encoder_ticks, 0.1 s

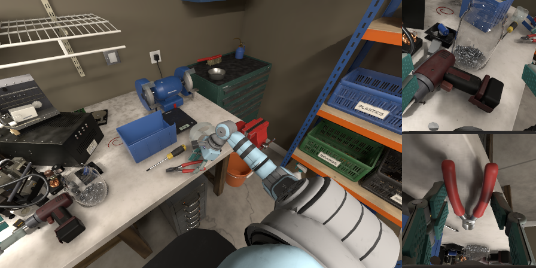R joints 14 37 93 60 -86 121, 431 -309 40, 31 39 -87, -88 46 -11, 54. L joints 36 30 51 96 -82 -68, 535 246 133, 43 -85 -29, -81 -51 30, 120. Torso joints 443. Camera 84 -53 629, 56 -46 -69, -64 -77 0
2206,2473,3109,2733,1068,3419,54,2459,2386,2625,3145,1113,1269,120,443

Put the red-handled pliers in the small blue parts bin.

2293,2435,3124,2670,987,3378,38,2462,2386,2619,3145,1111,1266,120,443
